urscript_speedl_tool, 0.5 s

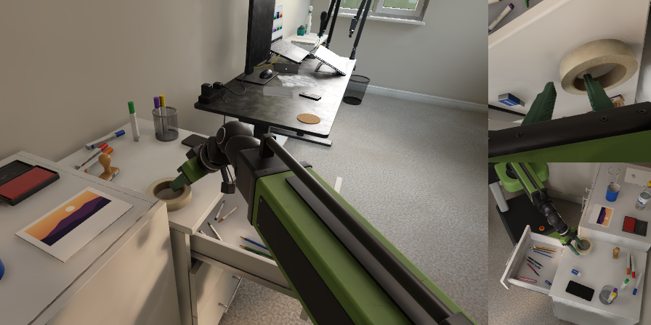R -135 473 610, -52 75 40, -61 0 -79, 47. Camera 1223, 3 55 83, 100 -6 0

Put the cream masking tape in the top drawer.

speedl(in_tool([0.001, 0.000, 0.001, 0.00, 0.00, 0.00]), a=5)
rq_move(240)
